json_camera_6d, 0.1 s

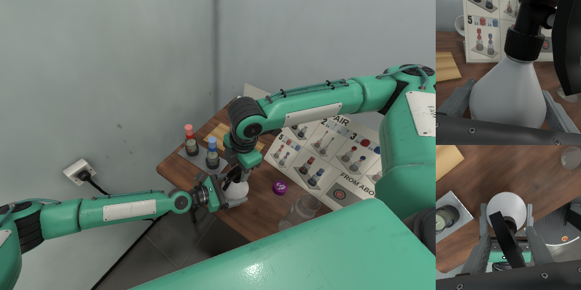R 62 78 554, 0 66 76, 51 65 -56, 50. L 70 150 649, 92 -11 38, 34 72 -61, 91. Base. Head -18 49. Camera 668, 0 -65 -76
{"right": {"position": [0.062, 0.078, 0.554], "rotation": [0.861, -0.385, 0.332, 0.508, 0.650, -0.565], "gripper": 0.050}, "left": {"position": [0.070, 0.150, 0.649], "rotation": [0.199, -0.688, -0.698, 0.338, 0.717, -0.610], "gripper": 0.091}, "base": [0.000, 0.000, 0.000], "head": [-0.319, 0.861]}

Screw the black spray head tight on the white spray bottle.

{"right": {"position": [0.062, 0.053, 0.526], "rotation": [0.754, -0.497, 0.429, 0.657, 0.568, -0.496], "gripper": 0.050}, "left": {"position": [0.070, 0.150, 0.648], "rotation": [0.199, -0.688, -0.698, 0.338, 0.717, -0.610], "gripper": 0.088}, "base": [0.000, 0.000, 0.000], "head": [-0.319, 0.861]}
